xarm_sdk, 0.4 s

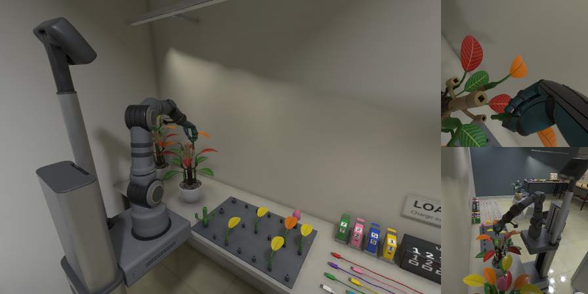R 457 158 381, 0 -29 -96, 100 0 0, 5, tips 12 30 104, 20 48 105, 5 47 105. Base. Camera -283 -624 715, 74 59 -34, 62 -78 -2
arm.set_servo_cartesian([456.9, 158.3, 380.6, -179.8, 17.0, 90.2])
arm.set_gripper_position(50)
arm.move_thumb(12.0, 30.2, 104.4)
arm.move_index(20.1, 47.6, 105.3)
arm.move_middle(4.9, 47.4, 105.4)
base.move(0.0, 0.0, 0.0)

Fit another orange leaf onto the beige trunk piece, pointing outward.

arm.set_servo_cartesian([456.3, 156.5, 363.6, -179.8, 17.0, 90.2])
arm.set_gripper_position(0)
arm.move_thumb(12.2, 35.6, 102.7)
arm.move_index(19.1, 45.8, 104.8)
arm.move_middle(4.8, 43.7, 103.9)
